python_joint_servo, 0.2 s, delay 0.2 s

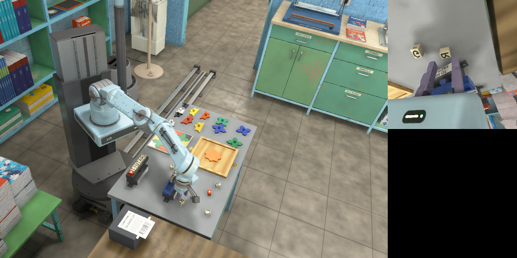R joints -5 75 -54 22 12 110 125, 783 -49 51, 1 -7 -100, 12 -99 7, 31. Torso joints 418. Base. Camera 1369 -629 1140, -53 54 -65, 64 76 11
arm.servo_j([-0.092, 1.311, -0.943, 0.389, 0.216, 1.911, 2.182])
arm.gripper.move(0.031)
torso.move(0.418)
base.move(0.000, 0.000, 0.000)

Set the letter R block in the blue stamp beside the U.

arm.servo_j([-0.112, 1.312, -0.935, 0.446, 0.238, 1.855, 2.189])
